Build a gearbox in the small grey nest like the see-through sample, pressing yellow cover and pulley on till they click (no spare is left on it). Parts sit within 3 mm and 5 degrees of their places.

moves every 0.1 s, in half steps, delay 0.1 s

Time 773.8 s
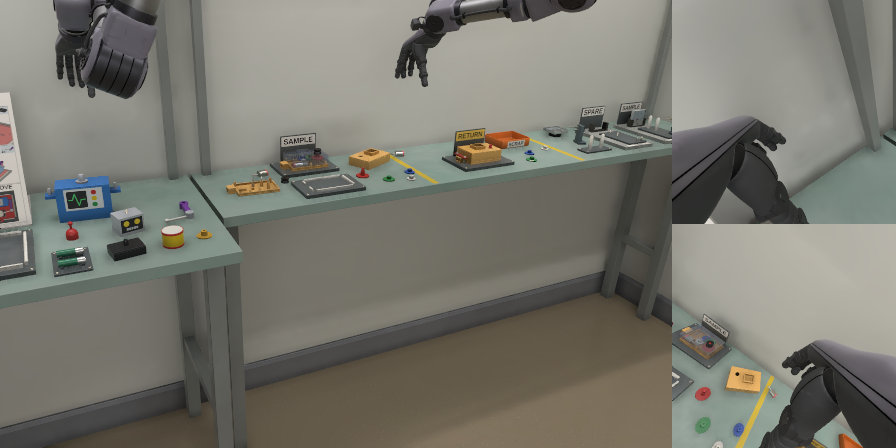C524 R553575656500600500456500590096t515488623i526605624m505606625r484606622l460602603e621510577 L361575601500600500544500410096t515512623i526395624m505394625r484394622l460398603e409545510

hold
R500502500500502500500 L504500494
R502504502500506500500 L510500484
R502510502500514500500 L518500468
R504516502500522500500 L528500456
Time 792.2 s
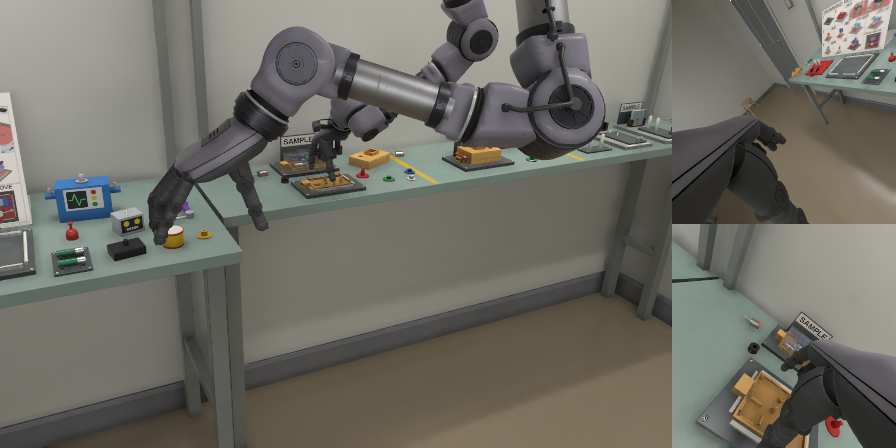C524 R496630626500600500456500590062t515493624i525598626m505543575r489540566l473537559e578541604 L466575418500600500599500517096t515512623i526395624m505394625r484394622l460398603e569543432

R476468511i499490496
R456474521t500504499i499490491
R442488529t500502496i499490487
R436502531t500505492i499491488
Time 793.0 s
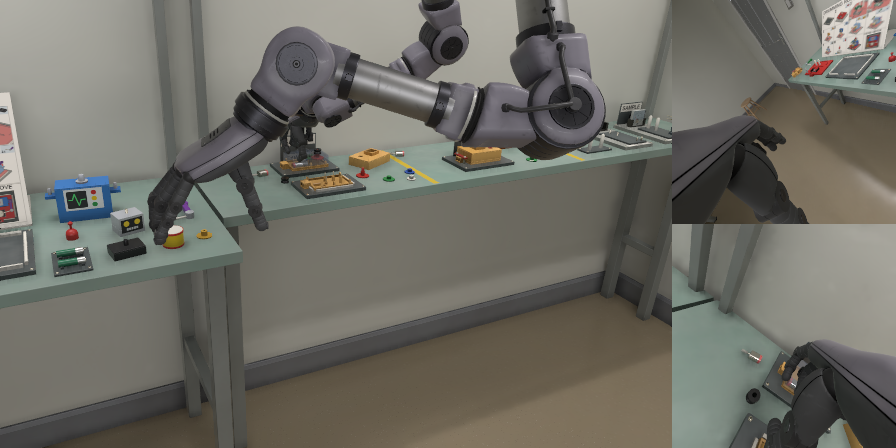C524 R475625636500600499456500590029t515514611i523571610m505543575r489540566l473537559e564545612 L466575418500600500599500517096t515512623i526395624m505394625r484394622l460398603e569543432

R440506530t500503500i500497499
R443506527t501510497i499486495m500500497r500501498l500500499
R449504525t500502499i500499500m500500499r500500501l500500501
R458504520t500503499i500499500r500500501
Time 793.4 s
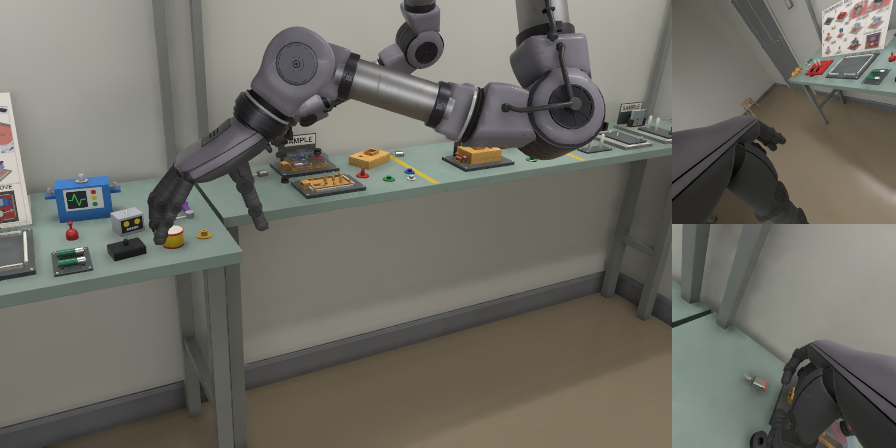C524 R462627643500600499456501590015t516523608i522563607m505543573r489540565l473537559e550547614 L466575418500600500599500517096t515512623i526395624m505394625r484394622l460398603e569543432

R469506515i501506503m500500502l500500501
R476506511t500500501m500500501
R484508509
R491510505500500500500i500501500
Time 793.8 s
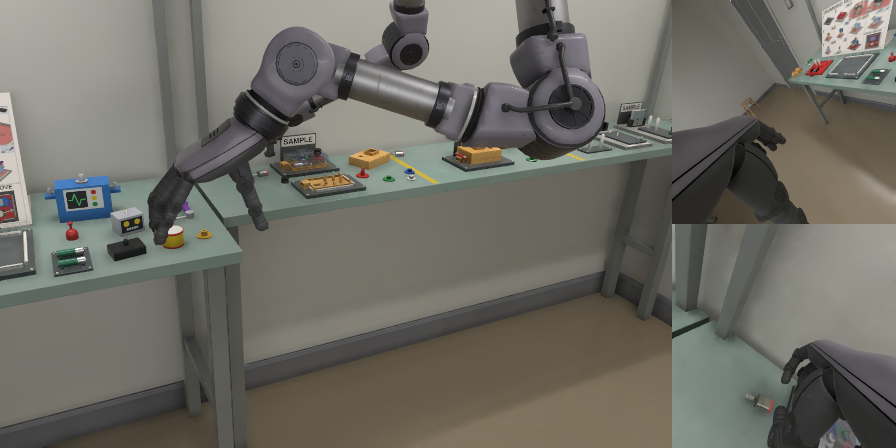C524 R455628646500600499456500590017t516524608i523568610m505543574r489540566l473537560e542548614 L466575418500600500599500517096t515512623i526395624m505394625r484394622l460398603e569543432

R496510501
R498508501
R500506500
R500506500
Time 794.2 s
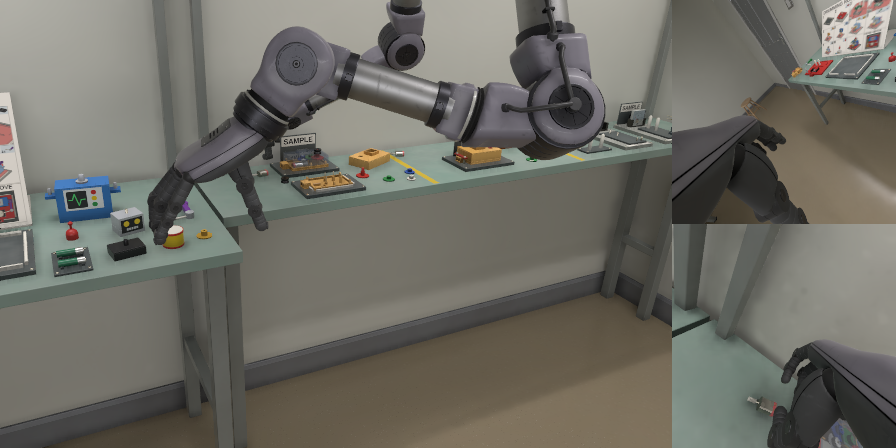C524 R454630646500600499456500590017t516524609i523569610m505543574r489540566l473537560e540549614 L466575418500600500599500517096t515512623i526395624m505394625r484394622l460398603e569543432

hold
hold
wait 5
R502510501
R502522501
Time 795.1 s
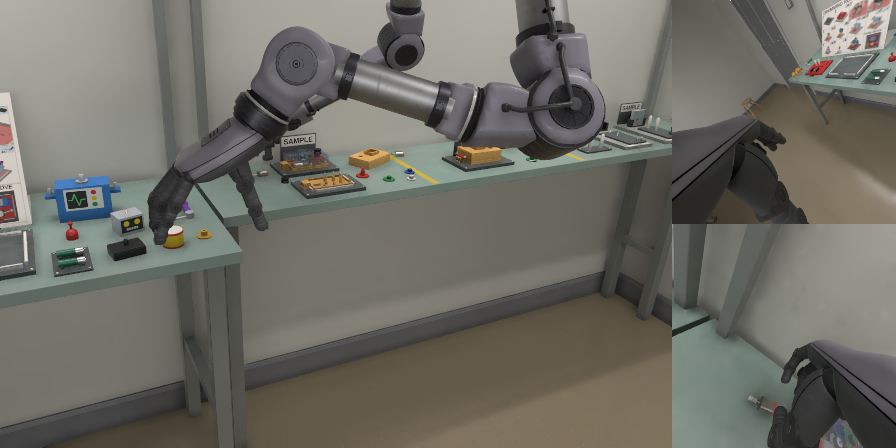C524 R454631646500600499456500590017t516524609i523569610m505543574r489540566l473537560e540549613 L466575418500600500599500517096t515512623i526395624m505394625r484394622l460398603e569543432

R501538504
R501548504500498500500
R501544502
R501534502t500502500i500498500
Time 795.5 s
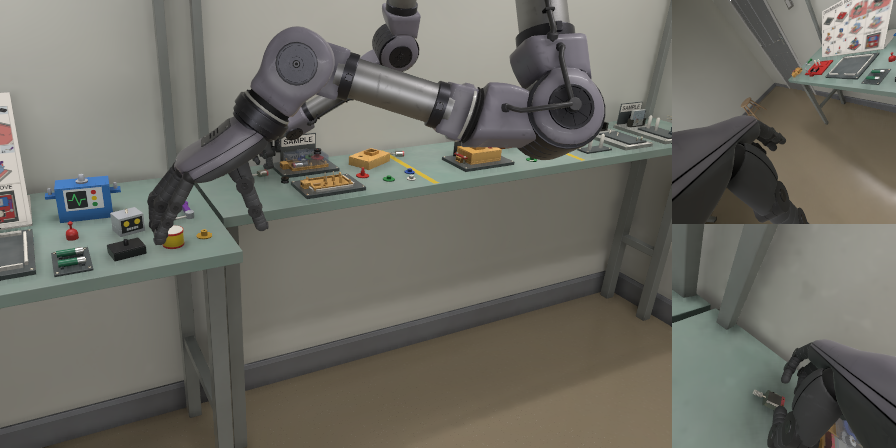C524 R455638647500600499456501590017t516524609i523569610m505543574r489540566l473537560e536550611 L466575418500600500599500517096t515512623i526395624m505394625r484394622l460398603e569543432

R500518500t500505500i500495500
R500506500
Ri500495500
R500500500i500495500
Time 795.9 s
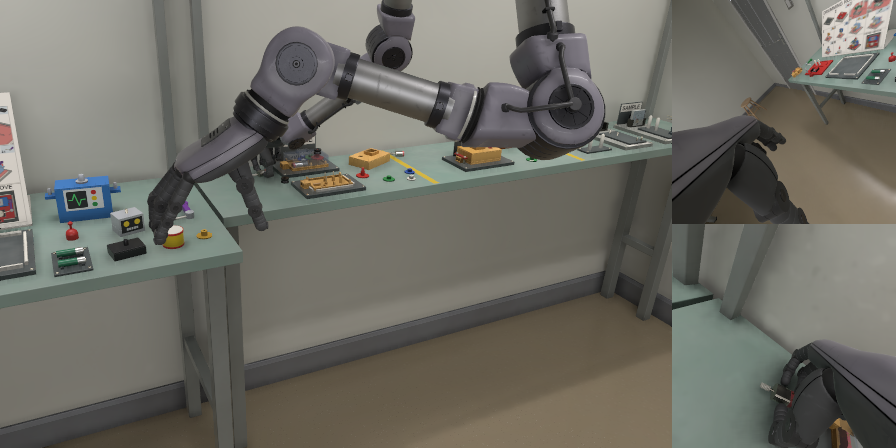C524 R455643647500600499455501589011t516528609i522565610m505543574r489540566l473537560e532550609 L466575418500600500599500517096t515512623i526395624m505394625r484394622l460398603e569543432

Rt500501500i500495500
Rt500502500i500495500
Rt500500499i500499499
Rt500503498i500497498m500500498r500500498l500500498
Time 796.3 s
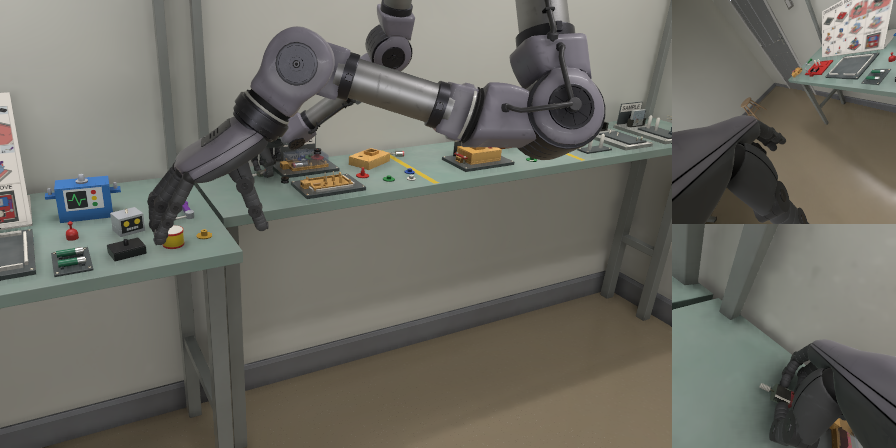C524 R455643647500600499455501589008t516529609i522560610m505543574r489540566l473537560e532550609 L466575418500600500599500517096t515512623i526395624m505394625r484394622l460398603e569543432

Rm500500497r500500497
Rt501505498i500495498m500500497l500500497
Rm500500497r500500497
Rm500500497r500500497l500500498
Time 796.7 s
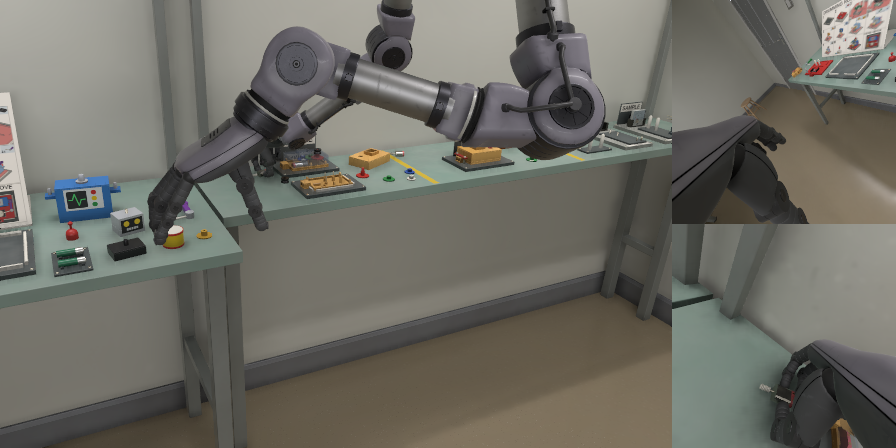C524 R455643647500600499455501589007t515529608i522559609m505543572r489540564l473537558e532550609 L466575418500600500599500517096t515512623i526395624m505394625r484394622l460398603e569543432

R500498500m500500497l500500498
R500490500m500500497r500500497l500500498
R502484499500498500500
R507484496500486500500m500500497r500501498l500501498
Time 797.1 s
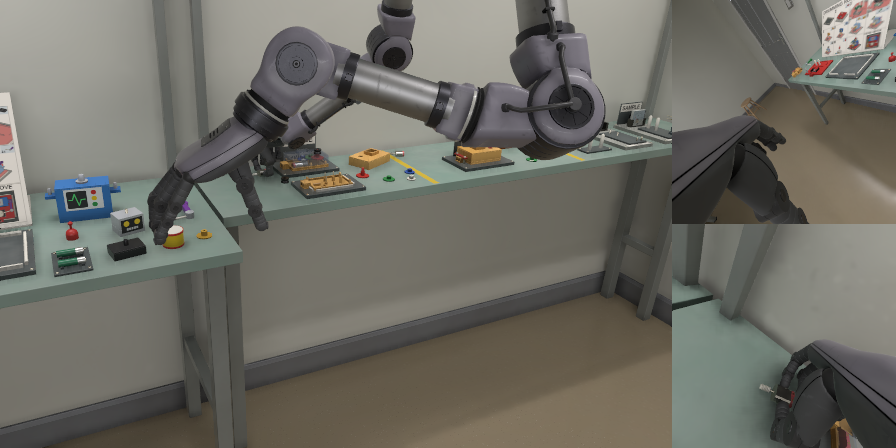C524 R455642647500600499455501590007t515529608i522559609m505543568r489540560l473537555e533550609 L466575418500600500599500517096t515512623i526395624m505394625r484394622l460398603e569543432

R512486492500472500500
R520488488500458500500
R523490485500446500500m500501499r500501499l500501499
R525494485500440500500
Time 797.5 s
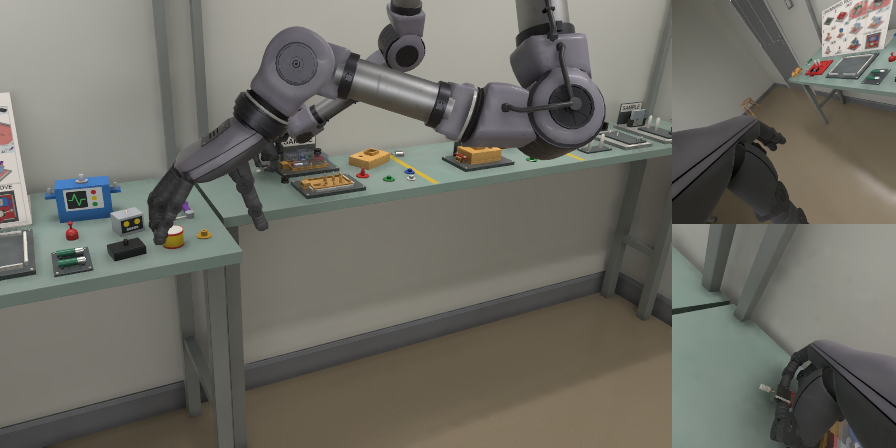C524 R457639645500600500438500579007t515529608i522559609m505543565r488541558l473538553e541549613 L466575418500600500599500517096t515512623i526395624m505394625r484394622l460398603e569543432

R526494482501438502500
R526492482499436502500
R526494482498438501500
R524492483500438500500
